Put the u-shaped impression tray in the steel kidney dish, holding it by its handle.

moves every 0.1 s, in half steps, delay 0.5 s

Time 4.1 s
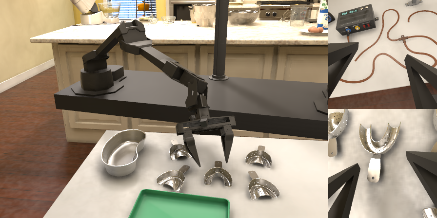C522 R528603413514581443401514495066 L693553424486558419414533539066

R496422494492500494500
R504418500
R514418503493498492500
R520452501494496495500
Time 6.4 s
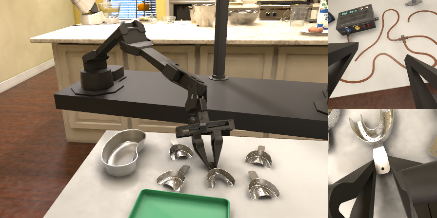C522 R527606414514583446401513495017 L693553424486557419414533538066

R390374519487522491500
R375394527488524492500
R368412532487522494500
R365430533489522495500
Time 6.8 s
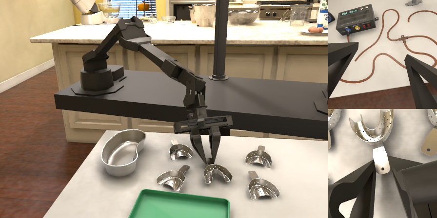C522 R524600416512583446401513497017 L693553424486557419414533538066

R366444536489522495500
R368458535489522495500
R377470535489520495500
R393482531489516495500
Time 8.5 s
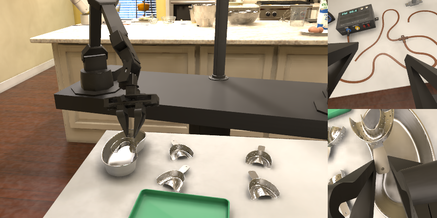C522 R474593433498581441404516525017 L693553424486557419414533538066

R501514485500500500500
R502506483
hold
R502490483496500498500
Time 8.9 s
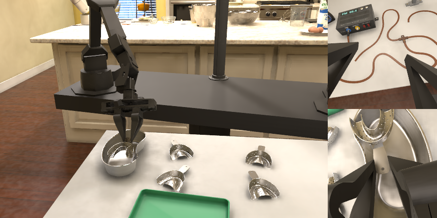C522 R471599432496582443405514527017 L693553424486557419414533538066

hold
hold
R501484485496502498510
R501486485496502498508
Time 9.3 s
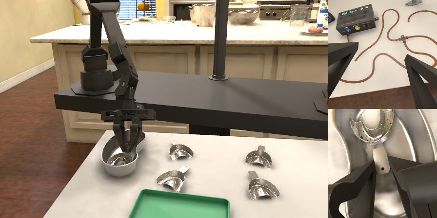C522 R471604433495584445405512527017 L693553424486557419414533538066

R501484485
hold
R501476485
R507450486492498498500
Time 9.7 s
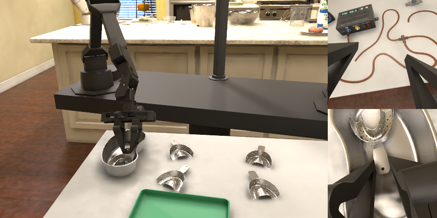C522 R471604432495584445404512527018 L693553424486557419414533538066

R512420486487498498500
R513384484486500497500
R515356488484500496500
R514348507
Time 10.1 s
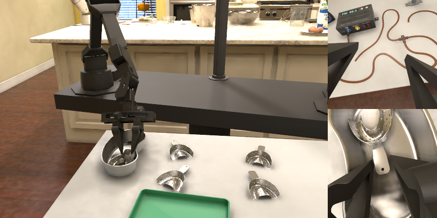C522 R471605432495584446405512528025 L693553424486557419414533538066

R512350526490498497540
R512366542495498497540
R512396551499496497529
R511428541
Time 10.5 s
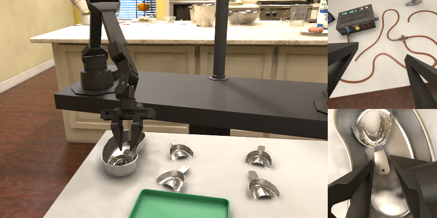C522 R470599432494583445405511528025 L693553424486557419414533538066

hold
R506466510
hold
hold
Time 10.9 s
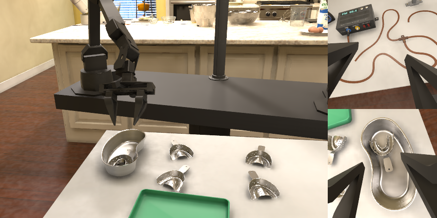C522 R471581436494582444404512527066 L693553424486557419414533538066

hold
hold
hold
hold
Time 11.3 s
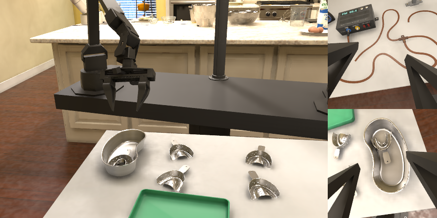C522 R471577440495583445404512527066 L693553424486557419414533538066

hold
hold
hold
hold
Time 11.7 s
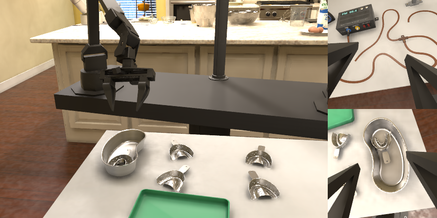C522 R471577441495583445404512527066 L693553424486557419414533538066

hold
hold
hold
hold
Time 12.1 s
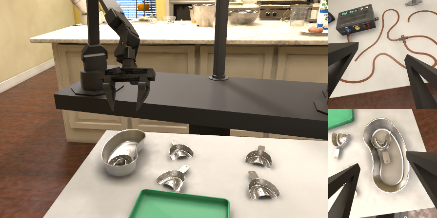C522 R471577441495583445404512527066 L693553424486557419414533538066

done
